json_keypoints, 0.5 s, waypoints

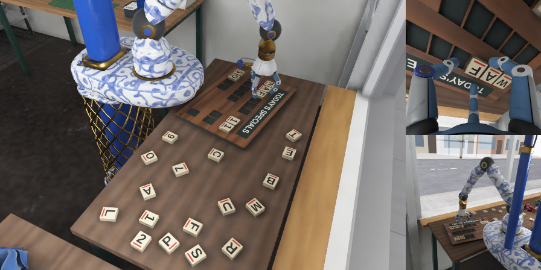R 424 183 47, -1 2 -100, 19 98 2, 67, tips 0 -39 147, 36 21 146, -38 23 147. Base. Camera 658 -837 777, -31 65 -69, 90 43 0
{"arm": {"points": [426.0, 181.1, 167.1, 416.4, 140.7, 46.4, 432.6, 226.1, 47.8], "thumb": [0.0, -38.9, 146.8], "index": [35.5, 20.6, 146.4], "middle": [-38.1, 23.1, 147.4]}, "base": [0.0, 0.0, 0.000]}

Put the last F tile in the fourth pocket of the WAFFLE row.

{"arm": {"points": [433.3, 1.6, 194.6, 425.5, -37.5, 74.1, 437.9, 44.2, 75.2], "thumb": [0.0, -39.1, 146.9], "index": [33.8, 19.4, 146.3], "middle": [-33.8, 19.7, 146.5]}, "base": [-0.1, -0.1, 0.000]}
